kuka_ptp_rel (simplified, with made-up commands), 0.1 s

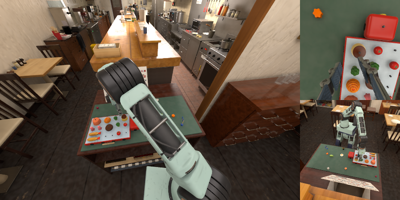R joints -55 48 -16 78 15 56 90, 451 414 110, -1 0 -100, -82 -58 1, 46. Torso joints 369. Base. Camera 1 142 707, 70 6 -71, 8 -100 0

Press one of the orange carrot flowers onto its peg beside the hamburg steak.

PTP_REL {A1 2.58, A2 0.90, A3 0.44, A4 -1.74, A5 -0.38, A6 0.56, A7 -3.74}
